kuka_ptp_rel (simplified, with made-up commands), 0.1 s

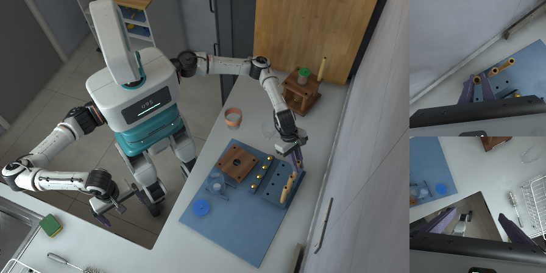R joints 121 55 -102 104 110 -98 49, 429 -272 1095, 0 0 -100, 0 -100 0, 128. L joints 68 59 -64 86 -113 74 -152, 604 404 942, 42 3 -91, 6 -100 -1, 19. Torso joints 382. Base. Camera 981 -167 2198, -49 23 -84, 55 83 -10

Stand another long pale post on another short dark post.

L: PTP_REL {A1 0.60, A2 -0.01, A3 0.26, A4 -0.02, A5 0.26, A6 0.78, A7 -0.19}
L: GRIP(0.1)
